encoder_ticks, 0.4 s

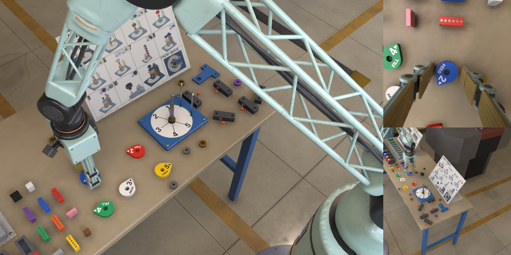R joints -30 49 106 0 25 124, 690 379 826, 0 0 -100, 100 -7 0, 62. Torso joints 155. Camera 85 585 1860, 41 -43 -80, -68 -73 5
1709,2610,3251,2050,2331,3457,62,155

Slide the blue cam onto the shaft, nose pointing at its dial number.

1709,2610,3251,2051,2331,3457,37,155
